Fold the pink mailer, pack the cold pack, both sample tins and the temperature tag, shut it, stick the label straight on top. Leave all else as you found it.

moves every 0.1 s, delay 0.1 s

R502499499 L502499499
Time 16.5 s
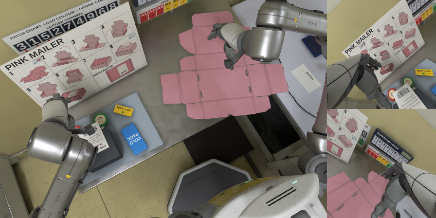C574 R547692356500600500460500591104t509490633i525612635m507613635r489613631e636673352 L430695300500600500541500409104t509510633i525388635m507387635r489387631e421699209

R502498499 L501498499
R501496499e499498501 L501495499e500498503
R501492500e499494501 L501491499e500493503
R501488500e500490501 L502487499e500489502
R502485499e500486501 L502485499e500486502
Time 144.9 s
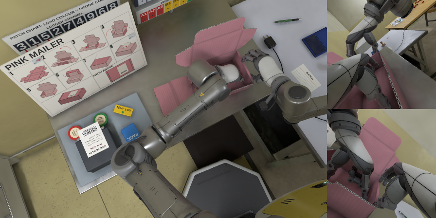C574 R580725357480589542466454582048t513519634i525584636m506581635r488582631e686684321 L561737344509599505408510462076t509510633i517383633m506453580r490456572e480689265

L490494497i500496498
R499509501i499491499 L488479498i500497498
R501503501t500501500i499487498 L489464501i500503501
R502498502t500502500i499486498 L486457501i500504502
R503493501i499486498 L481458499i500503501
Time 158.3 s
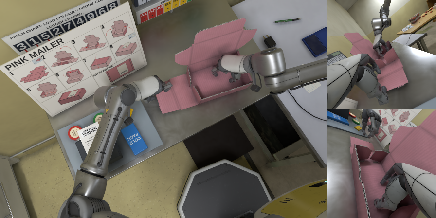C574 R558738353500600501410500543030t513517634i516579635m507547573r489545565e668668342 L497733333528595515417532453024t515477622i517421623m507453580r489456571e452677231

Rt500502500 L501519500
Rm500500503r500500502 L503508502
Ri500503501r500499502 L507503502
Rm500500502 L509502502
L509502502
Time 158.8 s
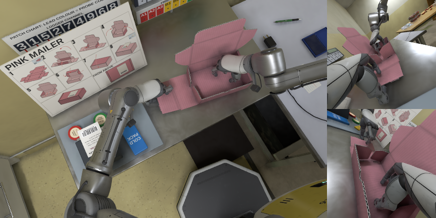C574 R559738353500600501410500543030t513517634i517580635m507547577r489544569e668668342 L499740333527595515417531453024t515477621i517421623m507453580r489456571e455680232

Rr500500501 L506501502t500501501
Rm500500501 L504500501
L504495501
L504487501501500498500t501497501
L504482501503499496500
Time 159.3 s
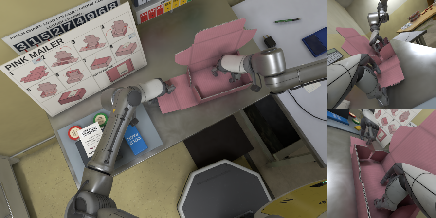C574 R558738353500600501410500543030t513517634i517579635m507547579r489543570e668668342 L500739334527595515417531453028t514481622i517421623m507453580r489456571e455680233

Rr500500501 L505480501504500494500t501495500
L506481501504500493500t501494500
L507482502503500493500
L508482503503500493500t501494499
L510482503504500493500t501494499
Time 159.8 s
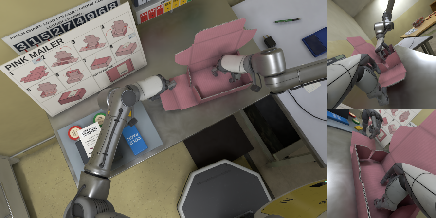C574 R558738353500600501410500543030t513517634i517579635m507547579r489543571e668668341 L502729334536591521421541455026t515479623i517421623m507453580r489456571e454680230

L513479504504500492500t501494499
L515477505504500492500
L517476506504500491500
L518478506505500491500
L518484505505500491500t500499500e507509503
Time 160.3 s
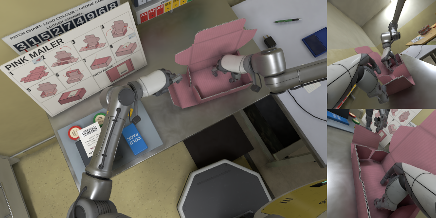C574 R559738353500600501410500543030t513517634i517580635m507547579r489543571e668668341 L509718337548584527428555458021t516475622i517421623m507453580r489456571e455682230

L518491505505501491500e510512504
L520496507504500494500t500501500e510511507
L524498509502500497500
L526499509500500499500
L525499508
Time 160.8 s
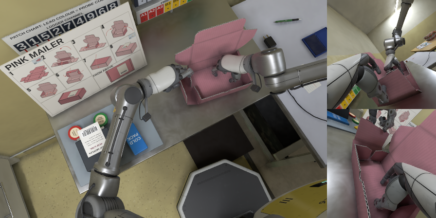C574 R559738353500600501410500543030t513517634i517580635m507547579r489543571e668668341 L520714340556577532433564462023t515476622i517421623m507453580r489456571e459686232

L517499505t500501500
L505497502500500501500
L493487498497500506500t500501501
L485476495493500512500
L482469494491500516500
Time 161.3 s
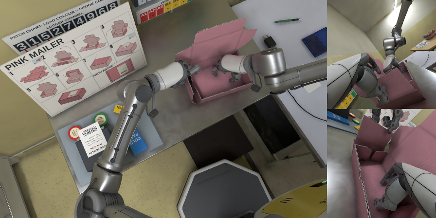C574 R559738353500600500410500543030t513517634i517580635m507547579r489543571e668668341 L522709341549582528428557459024t515478623i517421623m507453580r489456571e456681235

L480472493492500515500
L474490485496504507500
L466510477500508499500
L458519475502508496500t500500499
L453516479501507496500e498501483
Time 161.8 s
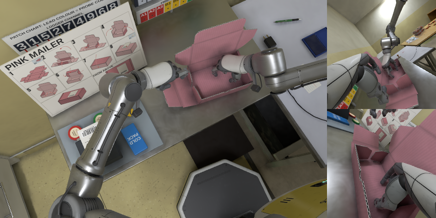C574 R559738353500600500410500543030t513518634i517580635m507547579r489543571e668668342 L509706333541589520420546461024t515477623i517421623m507453580r489456571e449670233

L452513482501505497500e497498489
L454511485501504497500e498498493
L471507490500503498500
L489502496
hold
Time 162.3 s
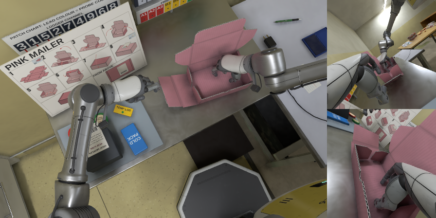C574 R558738353500600501410500543030t513517634i517580635m507547579r489543571e668668341 L489711326547586519420551468024t515477622i517421623m507453580r489456571e447670226

L501500501
hold
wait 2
Lt499502503i500496504m500500504r500501501
Lt497511510i501485511m499497522r500502514
Lt495523512i504475512m498474545r499492539
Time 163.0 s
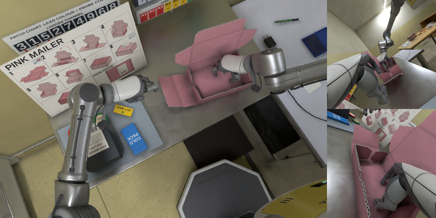C574 R559738353500600501410500543030t513517634i517580635m507547579r489543571e668668341 L489711326547586518420550468025t515478623i517420624m507453581r489457572e447670226

Lt495527507i504477506m499450546r497452556
Lt497521501i506485500m501441529r499433543
Li505492499r501444517
Lm501481501r501478500
Lr501490498
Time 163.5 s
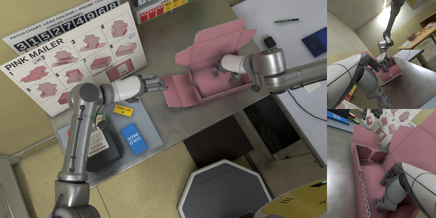C574 R559738353500600501410500543030t513517634i517580635m507547579r489543571e668668341 L489711326547586518420550468104t509509633i524387635m506391635r488393633e447670226

Lt500497501i500504501m500503500r500499499
L500502500t501493501i500508501m500508500r500503500
L500504500501500499500t502490500i500510500m500511500r500509500
L500505500501500498500t502490500i500510500m500510500r500510500
L499504500501500498500t501491500i500509500m500510500r500511500
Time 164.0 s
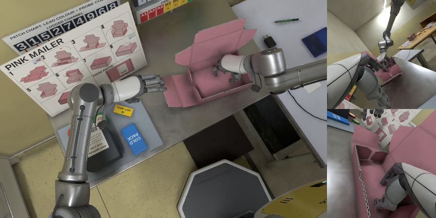C574 R559738353500600501410500543030t513517634i517580635m507547579r489543571e668668341 L488712326547586519420551468090t510502634i525396636m506396635r489395631e448671226

L499504500500500498500t501491500i500510500m500510500r500511500
L499504500500500498500t502490500i500510500m500511500r500511500
L500504500501500498500t502490500i500510500m500511500r500510500
L500504500t502490500i500510500m500511500r500510500
L500505499501500499500t502490500i500506500m500505500r500505500
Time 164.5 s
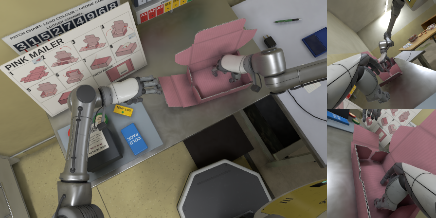C574 R559738353500600501410500543030t513517634i517580635m507547579r489543571e668668341 L488714326551584520422554469059t512487634i525412636m506413635r489412631e449673226

L499505499500500498500t500497500i500505500m500505500r500505500
L499505499500500498500t500497500i500504500
L499505500501500498500m500501500r500503500
L501509501t501489498i500506499m500503499
L502514501500500499500t500498500i500501500m500501500
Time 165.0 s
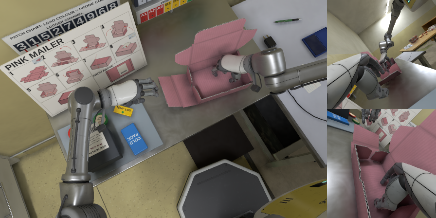C574 R559738353500600501410500543030t513517634i517580635m507547579r489543571e668668341 L487717325553582521424557470042t514479634i525421636m506421635r489420631e451675226

L503517501500500499500
L503518501m500499500
L504518501501500499500i500499500m500499500
L503518501
L503518501500500499500
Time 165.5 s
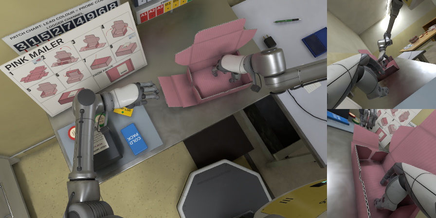C574 R559738353500600501410500543030t513517634i517580635m507547579r489543571e668668341 L488725326555581522425559470039t514477634i525422636m506422635r489421631e454680228

L504517501500500499500
L514511505501500498500e507508507
L524504508502500497500e507508507
L529496510501500497500
L530490510501500497500
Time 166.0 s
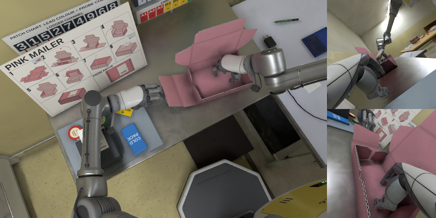C574 R559738353500600501410500543030t513517634i517580635m507547579r489543571e668668341 L494732328558578523427562471039t514477634i525422636m506421635r489421631e458685231

L528485510
L526483509
L526482509
L528484509m501500500e500498507
L529487510
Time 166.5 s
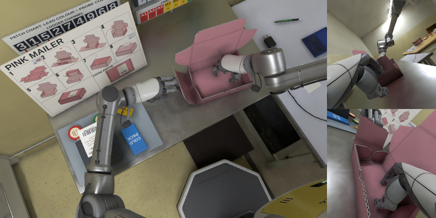C574 R559738353500600501410500543030t513517634i517580635m507547579r489543571e668668341 L508725333560577523429564472039t514477634i525422636m506422635r489421631e460686232

L530490511
L531494511m500499501
L531499510
L529507510
L525511509
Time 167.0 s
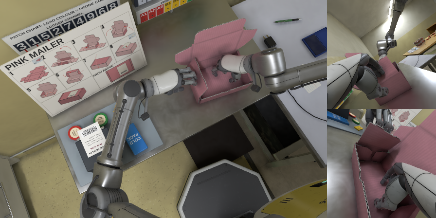C574 R559738353500600501410500543030t513517634i517580635m507547579r489543571e668668341 L523721338560577523429564472039t514477634i525422635m507421636r489421631e462687238

L515508505502499496500i500496501m500499500
L505502501504499491500i500498500
L498498499504500489500m499497501
L496497499504500489500e510510499
L496497499504500489500i500501500e510509500
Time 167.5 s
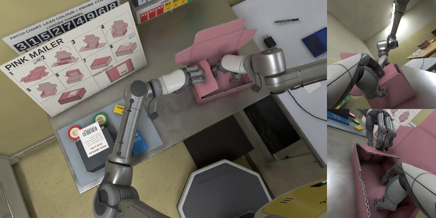C574 R559738353500600501410500543030t513518634i517580635m507547579r489543571e668668341 L530722340567569527436572474039t514477634i525421635m507422635r489421631e469693239

L497497499504500489500e511509500
L498498499503500493500
hold
Lm501500500
hold
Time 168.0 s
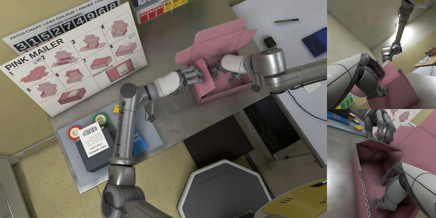C574 R559738353500600500410500543030t513518634i517580635m507547579r489543571e668668341 L528721340576557530447582479040t514477634i525422635m506420636r489421631e472697238

Lt500498500i500502500m501502499r500502500
L499501500t501495500i500505500m500506500r500505500
L498502499t501492500i500509500m500509500r500508500
L497503499t502490500i500511500m500511500r500510500
L497504498t500498499i500502499m500501499r500505500
L497504499t501489497i499507498m500503499r500506500
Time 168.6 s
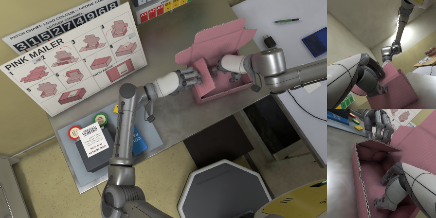C574 R559738353500600500410500543030t513518634i517580635m507547579r489543571e668668341 L528721340576557530447582479024t515469634i525429636m507429636r489429631e472697238

L497503499t502479493i499513496m499506498
Lt503472490i498517495m499510497
Lt501481493
Lt499492497i499507498m500504499
L501501500t498500500i500504499m500500501
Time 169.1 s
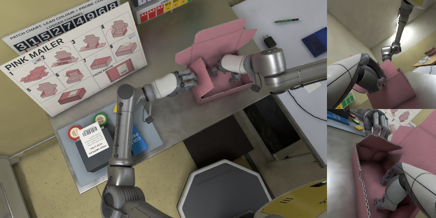C574 R559738353500600500410500543030t513518634i517580635m507547579r489543571e668668341 L526723339576557530447582479000t519449628i524440633m506439632r489435631e472697238

L501506500t497515505i501493502m501495503
L501512500i501495503m501496503
L503515501
L505515501
L507515502t500501501i500502500
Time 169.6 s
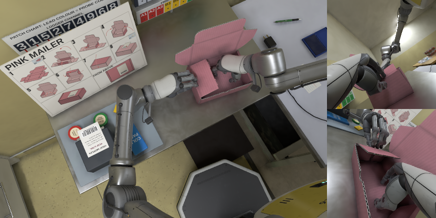C574 R559738353500600501410500543030t513517634i517580635m507547579r489543571e668668341 L526725339576557531447582479014t516463634i525433636m507433636r489435631e474698238

L508515502m499504500
L508516502i500506498
L507517502i500507498m499506500
Li499508498
Li499510498m499508500r500503499
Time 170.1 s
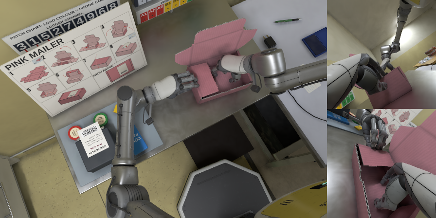C574 R559738353500600501410500543030t513517634i516580635m507547579r489543571e668668342 L526726339577555532448583480018t516464635i526430637m507431635r489432632e476699239

L508516502i499511497m499509500r500504499
Li499512497m499510500
Li498513496m499511500r500504499
Li498514496r500505499
L507515502t500502500i498511496m499508500r500501499
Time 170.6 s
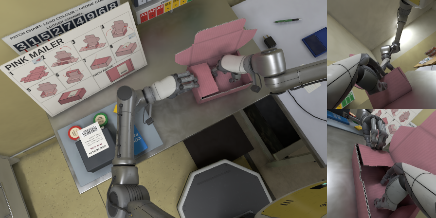C574 R559738353500600501410500543030t513518634i516580635m507547579r489543571e668668342 L526726339577555532449584481017t516464635i526430636m507432635r489433632e476699239

L505507501t499506499i499507496m500504500r500498499
L503499501t499508500i499503497m500500501r500493499
L504495502496500506500i499502497m500498501r500492500
L507493502495500511500i499499499m499496501e483486500
L508495503494500515500i500496501m499493502e478480503
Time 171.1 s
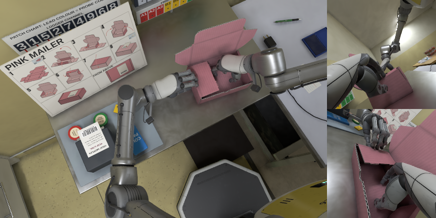C574 R559738353500600500410500543030t513517634i517580635m507547579r489543571e668668342 L527725339575558530446581479020t515471634i524434633m506435634r488428631e474698238

L508498503493500518500i501494503m500490503
L508500503492500519500i501495502m500487504
L508502503492500519500i501497501m500484505
L509503503493500519500i500498500m500482506
L509505503493500520500m500481507
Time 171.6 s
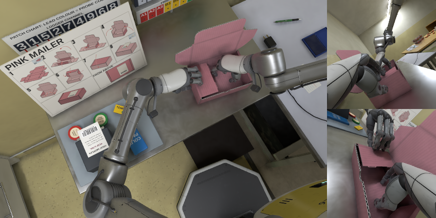C574 R559738353500600501410500543030t513517634i517579635m507547579r489543571e668668342 L528724340554581521425558470024t515472634i525427635m506436631r488426631e462686241

L510507503492500520500m500479508
L510509503492499520500m500476509
L510512503492500519500m500474510
L510515503491500520500m500472511
L509517503491500521500i500500501m500469511
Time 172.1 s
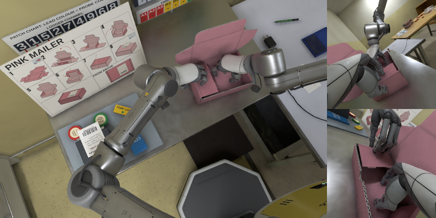C574 R559738353500600501410500543030t513517634i516580635m507547579r489543571e668668342 L529724340525596511411527464024t515472634i525426634m506437629r488426631e457674251

L507520503492500520500m500475508
L502515501495500513500i500499502m500508499
L500502500m500517497
Lm500517496
Li500502500
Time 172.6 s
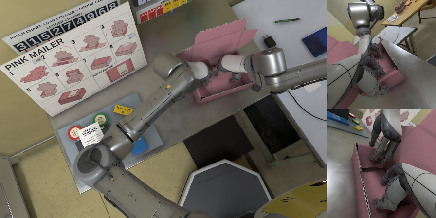C574 R559738353500600500410500543030t513518634i517580635m507547579r489543571e668668342 L531729341501600500407501463035t515472634i525425636m506418638r488426631e460671261

Lt500498500i500504499m500504498r500501500
L499505499t501495500r500504500
L499509499t501495500
L499511499t501495500m500501500r500504500
L499511499t501495500r500498500
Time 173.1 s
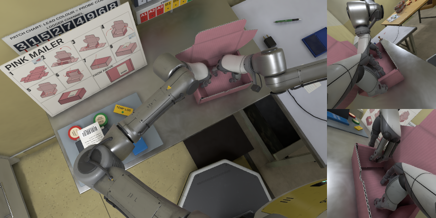C574 R559738353500600500410500543030t513518634i517580635m507547579r489543571e668668341 L531730341500600500407501463026t515468634i525427636m506425635r489429631e460672260

L498510498t500499500r500499500
L497508499t501489497i499507498m500504499r500501500
L497507499t502480492i499514496m500507497r500503499
L497507499t503473489i498517495m500508497r500503499
L497506499t502475489r500504499
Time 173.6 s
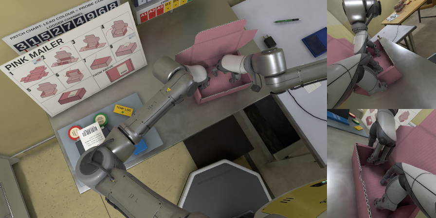C574 R559738353500600500410499543030t513518634i517580635m507547579r489543571e668668341 L531734340501600500407501463019t516463634i525429635m506427635r488428631e461673260

Lt502476490i498517495m500507498r500503500
Lt502476490
Lt502476490
L496506499501500495500t502476490r500504499
L494507498504502488500t502476490
L493507497505502485500t502476490
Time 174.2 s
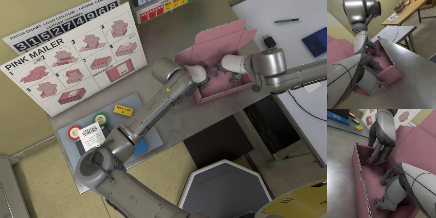C574 R559738353500600500410499543030t513518634i517580635m507547579r489543571e668668341 L530734340504600502407504464017t517462633i525429635m507428635r488428631e461674258

L494507498505502486500t501478491
L496506498503501491500t501479492i498519494m500509497r500505499
L498506499t500481493r500506498
L500506500498500504500t500482493r500507498
L501506500496500510500t500483494
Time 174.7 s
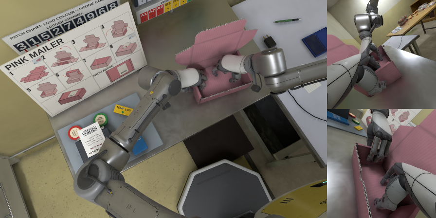C574 R559738353500600501410499543030t513518634i517580635m507547579r489543571e668668341 L529735340522597508408524468013t517458632i525429635m507428635r488428631e460677253

L502506501495499513500t500483493
L502508501495499514500t500482493
L502509500495500514500t500481493m499506498
L501509500495500513500t502478491i498515495r500502500
L499510500496500509500t502477491
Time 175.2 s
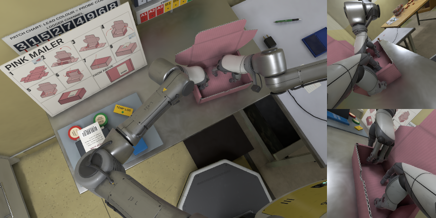C574 R559738353500600501410499543029t513518634i517581635m507547579r489543571e668668342 L530734340503600502406503467014t517461633i525431635m507430634r488431630e461673259

Lt502477490
Lt502476490
Lt502476490
Lt502476490
Lt502476490
L497510499499499500500t502476490
L496509499501500494500t502476490
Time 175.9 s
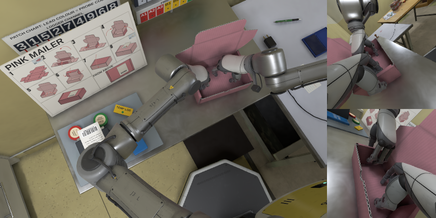C574 R559738353500600501410499543029t513518634i517581635m507547579r489543571e668668342 L530734340496600499406496467014t517461633i524431634m506431633r488431630e462672262

L495509498504500487500t502476490
L494508498505500484500t502477490r500502500
L494507498505500483500t502477491
L495507498506500483500t502479491
L496506498506499484500t501480492r500504499e501513482
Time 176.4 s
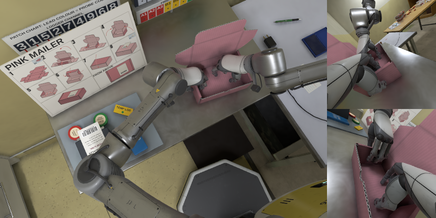C574 R559738353500600501410499543030t513518634i517580635m507547579r489543571e668668342 L529735340517598506407518468012t517458632i524431635m506430634r488430631e460675255

L498505499504499489500t501482493r500505499
L501504500501500496500t500484493i499515495m500506498
L504503501497500506500t500485494i499514496
L506502501495500513500t500485494
L507503501494500517500t500485494
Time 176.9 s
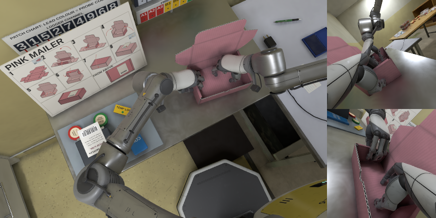C574 R559738354500600501410500543030t513517634i517579635m507547579r489543571e668668341 L528735340529595510410530468004t518453630i524434634m506432633r488432631e459678251

L507504501493500518500t500485494r500503499
L506506501493500518500t500484493
L506507501494500517500t500483493
L505507501496500511500t500483493m500502500
Lt501482492i499511496
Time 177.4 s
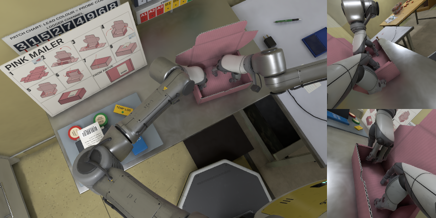C574 R559738353500600501410500543030t513518634i516580635m507547579r489543571e668668341 L529735340499600500406499467004t518455631i524435634m506434633r488434630e460671261

Lt501481492r500501500
Lt501481491
Lt501481491m500502499
Lt501481491r500502500
Lt501485494i499508497m500501499r500501500
Lt500495498i500502499m500501500
Lt500500501i500499500m500499500r500499500
